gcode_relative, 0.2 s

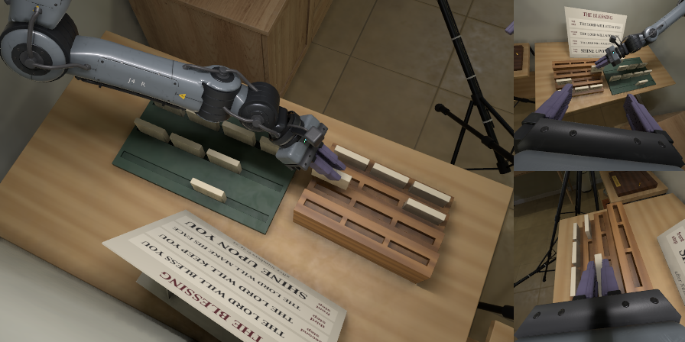R 426 -173 161, 71 28 -64, 36 -93 -1, 13. L 438 115 407, -5 -78 -63, -100 2 5, 94. Base. Camera 587 -453 998, -30 19 -94, 66 75 -6

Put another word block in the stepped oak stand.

T1 G91 G1 X35.3 Y27.5 Z-3.2 A0.0 B-0.1 C-0.6 S0.0
